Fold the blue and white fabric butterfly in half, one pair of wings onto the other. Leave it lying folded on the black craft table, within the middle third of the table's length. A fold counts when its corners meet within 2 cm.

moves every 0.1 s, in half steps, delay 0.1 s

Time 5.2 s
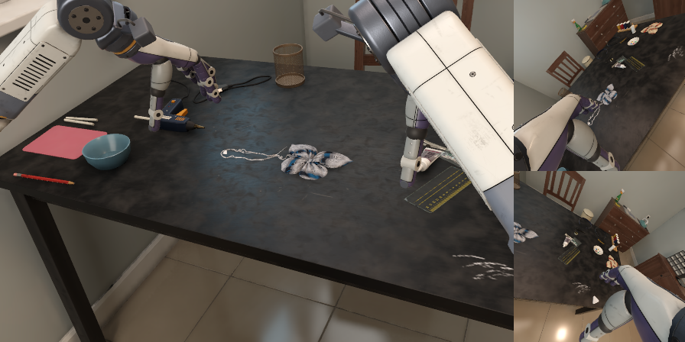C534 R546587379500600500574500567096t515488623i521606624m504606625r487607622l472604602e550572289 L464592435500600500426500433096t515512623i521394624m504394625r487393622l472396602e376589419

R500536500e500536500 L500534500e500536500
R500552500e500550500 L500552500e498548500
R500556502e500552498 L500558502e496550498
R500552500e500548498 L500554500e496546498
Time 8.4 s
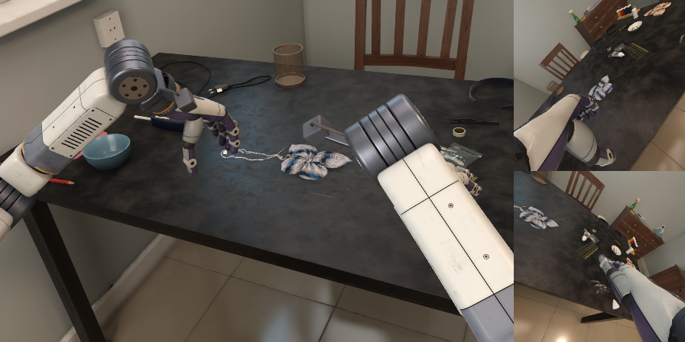C534 R540618384501600503558497581028t557603574i527640601m504653602r482645597l461619590e550602289 L472620445500600499428499430066t515494624i521413626m504412625r488412622l473409609e385616420

R465538531506462499500i500503496 L549522557502492500500t500489500i500511500m500511500r500511500l500509501
R465538531506464499500 L551524559502492498500t500490500i500504500m500502500r500505500
R465540531506464499500 L551524559502494498500t500497500i500503500m500504500r500504500l500502499
R465538533506464499500 L551522559502494500500t500497500i500504500l500503500
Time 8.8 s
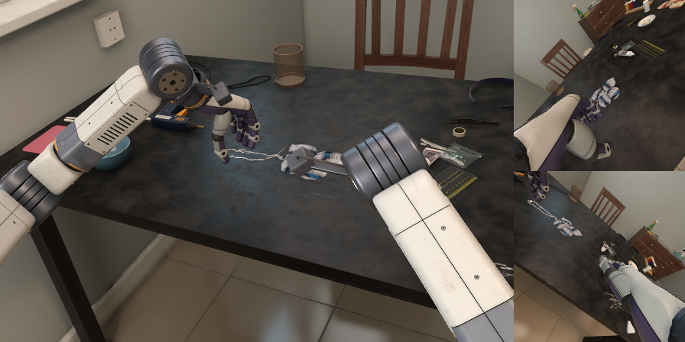C534 R533625391501600507536493593028t555604574i527641601m504653602r482645597l461619590e549609290 L482625456500600499432499427046t515482624i521422626m504420625r488422622l473419609e396617421

R465540533506462499500 L551522559502494500500t501485497i500511498m500507499
R465540533508462499500t500501500 L551522557502492498500t500499500i500501500m500501500l500502500
R467538531508464499500e493524505 L551524557500492498500t500504500i500497500
R465538531506464501500 L551522559502492500500
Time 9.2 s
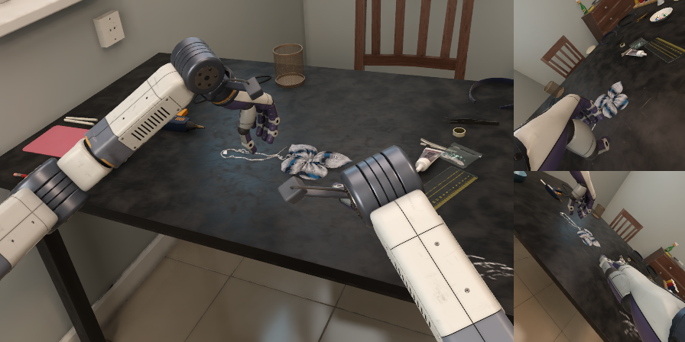C534 R526633397499599512511489599028t556604574i526641601m504653602r482645597l461619590e547614292 L492629468500600499435499424038t515479624i521426625m504424625r488423622l473421609e407617420

R465538531506464499500 L551522559502494500500
R465538531506464499500t501499500l499503497 L551522559502494498500i500499500
R465538531506464499500 L551522559502494498500
R465538533506464499500t500500501 L551522559502492498500
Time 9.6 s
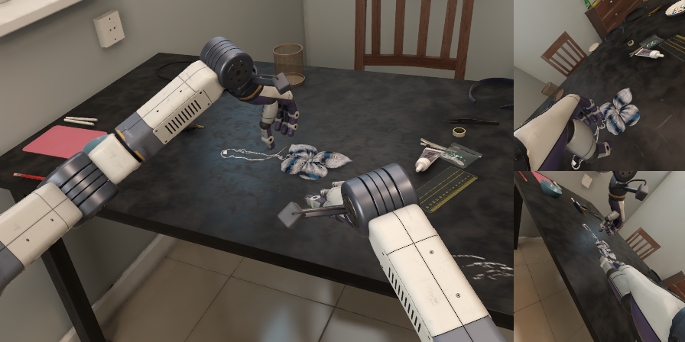C534 R519639403497599514489485598028t556604574i526641601m504653602r482645597l461620588e545618295 L500633478500600499438499421043t515482624i521424625m504424625r488423622l473421609e418614419

R469536529506466499500l500502497 L545520552502492500500
R480522518504478500500l500502497 L531512533
hold
hold
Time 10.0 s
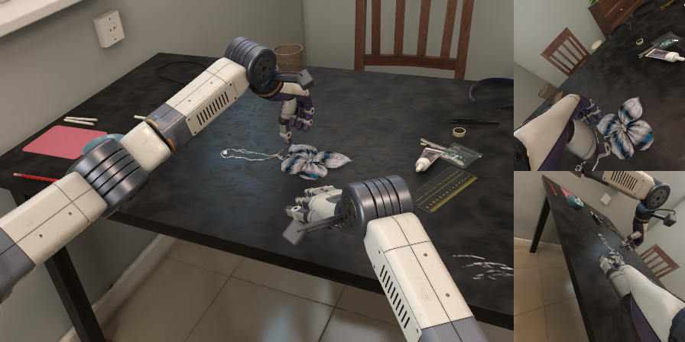C534 R514645407495599516470483594028t555604575i526641601m504653602r482645597l461621587e541622299 L508637486499600500441499419044t515482624i521424625m504424625r488423622l473421609e433607414

hold
hold
hold
hold
R502500500
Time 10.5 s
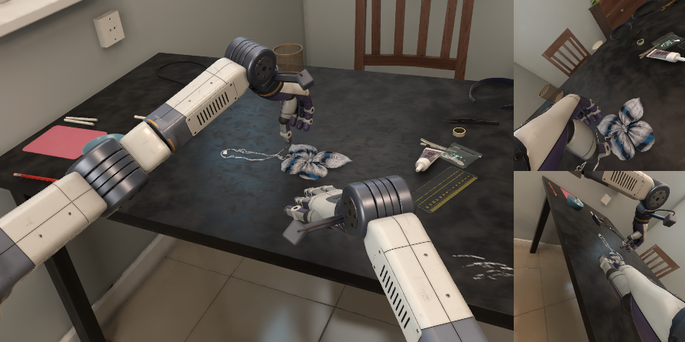C534 R514645407495598517471483594028t555604575i526641601m504653602r482645597l461621587e541622299 L508636486500600500441500419044t515482624i521424625m504424625r488423622l473421609e433607414

hold
hold
hold
L498526502
L496552504
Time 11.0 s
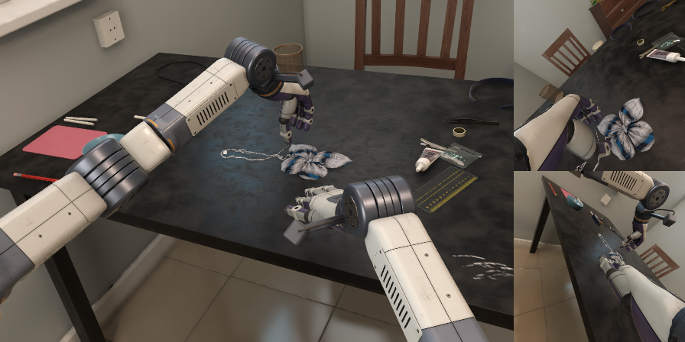C534 R514645407495598517471483594028t555604575i526641601m504653602r482645597l461621587e541622299 L508637487500600500441500419044t515482624i521424625m504424625r488423622l473421609e432608414

L496564504
L498556502
L500540498
L500532498e492510501
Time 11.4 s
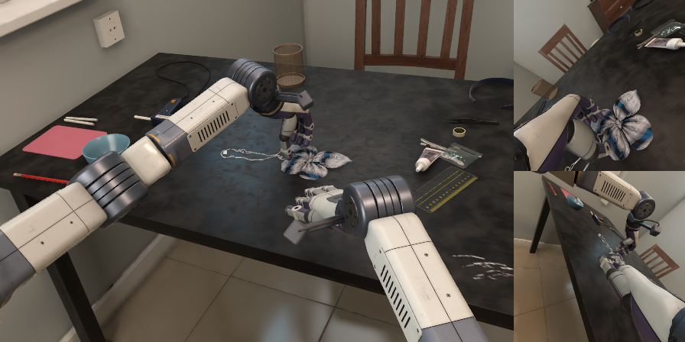C534 R514645407495598517471483594028t555604575i526641601m504653602r482645597l461621587e541622299 L507649487500600500441500419044t515482624i521424625m504424625r488423622l473421609e431614414

L500520500e494504501
L498516502
L500510500
L500508500
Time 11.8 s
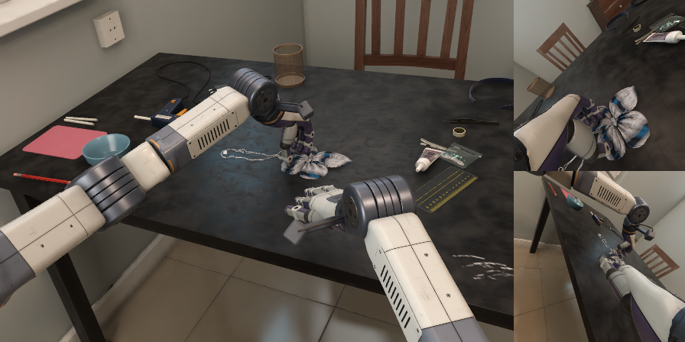C534 R514645407495598517471482594028t555604575i526641601m504653602r482645597l461621587e541622299 L507651487500600501441501419043t515482624i521424625m504424625r488423622l473421609e430615414

R500502500
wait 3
Lt500495500i500504500m500505500r500505500l500505500
L500504500
Li500504500m500505500r500505500l500505500
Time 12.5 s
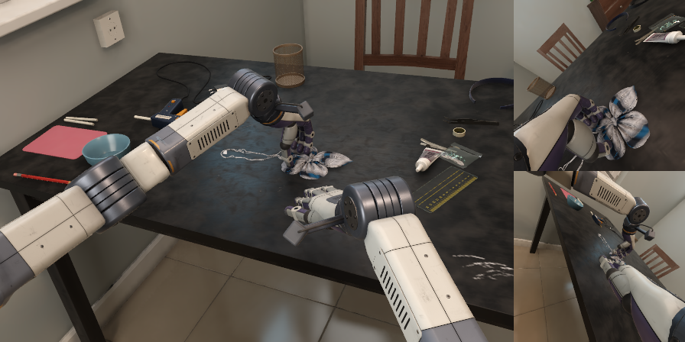C534 R514645407495598517471483594028t555604575i526641601m504653602r482645597l461621587e541622299 L507651487500600501441501419038t515480624i521426625m504427625r488427622l473425609e430615414

Lt500496500i500504500m500505500r500505500l500505500
Li500504500m500505500r500505500l500505500
Lt500497500i500505500m500505500r500505500l500505500
Lt500497500i500505500m500505500r500505500l500505500
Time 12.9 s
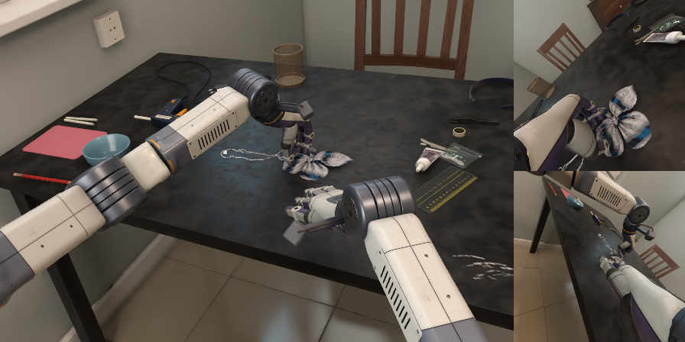C534 R514645407495598517471483594028t555604575i526641601m504653602r482645597l461621587e541622299 L507651487500600501441501419029t515476624i521431625m504433625r488433622l472431609e430615414

Lt500496500i500505500m500505500r500505500l500505500
Lt500496500i500505500m500505500r500505500l500505500
Lt500496500i500505500m500505500r500505500l500505500
Lt500496500i500505500m500505500r500505500l500505500
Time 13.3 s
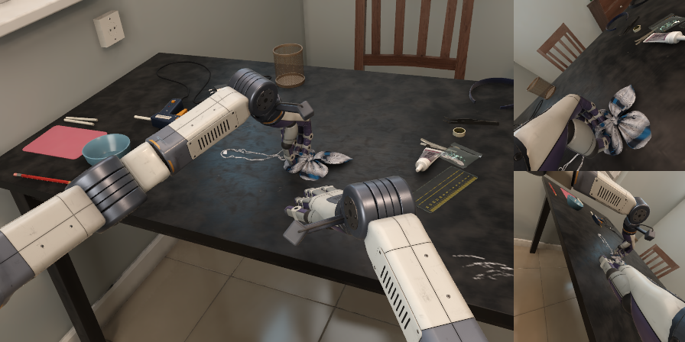C534 R514645407495598517471483594028t555604575i526641601m504653602r482645597l461621587e541622299 L507651487500600501441501419020t515473624i521436625m504440625r488439622l472438609e430615414

Lt500495500i500505500m500505500r500505500l500505500
Lt500495500i500506500m500505500r500505500l500505500
Lt500495500i500506500m500505500r500505500l500505500
Lt500495500i500506500m500505500r500505500l500505500
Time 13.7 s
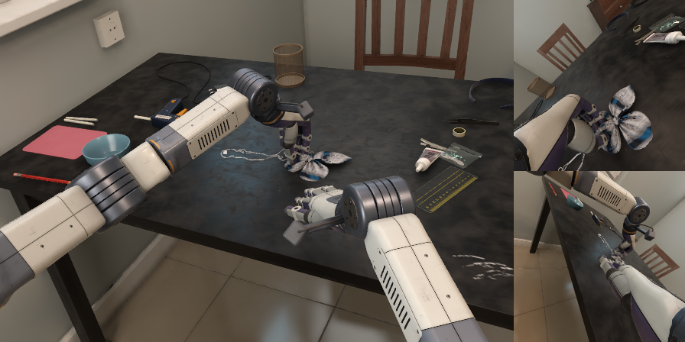C534 R514645407495598517471483594028t555604575i526641601m504653602r482645597l461621587e541622299 L507651487500600501441501419010t515468624i521441626m504445625r488445622l472443609e430615414

Lt500495500i500506500m500505500r500505500l500506500
Lt500494500i500507499m500505500r500506500l501506500
Lt500494500i500507499m500505500
Lt500493500i500506499
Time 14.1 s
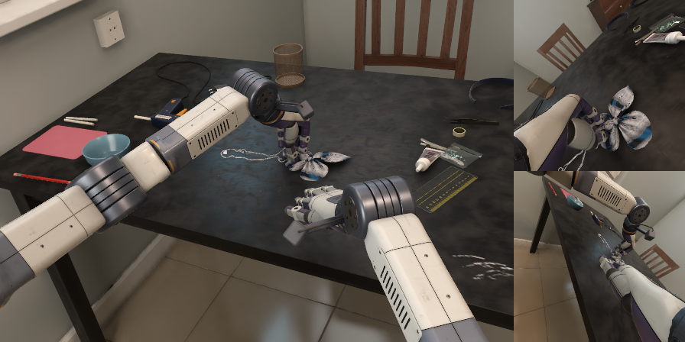C534 R514645407495598517471483594028t555604575i526641601m504653602r482645597l461621587e541622299 L507651487500600501441501419000t515464625i521448626m504451626r488452622l472451609e430614414

Lt500495499i500503499m500502499
Lt501489497i499506498m500504498
Lt501485494i499508497m500505497
L498504502t501483494i499508497
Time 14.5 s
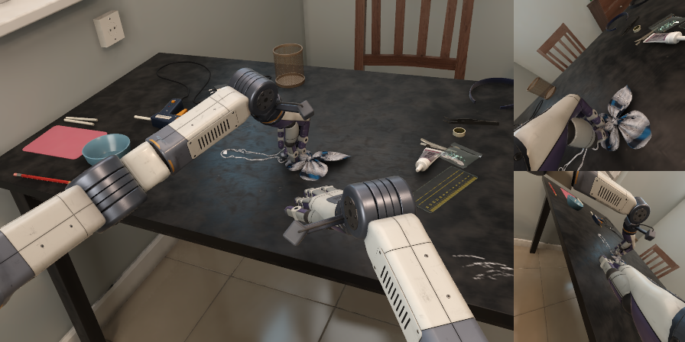C534 R514645407495598517471483594028t555604575i526641601m504653602r482645597l461621587e541622299 L507651487500600500441500419000t515463626i521449626m504452626r488453622l473452609e430614414

L498498502
L498490502
L500480500
L500472498
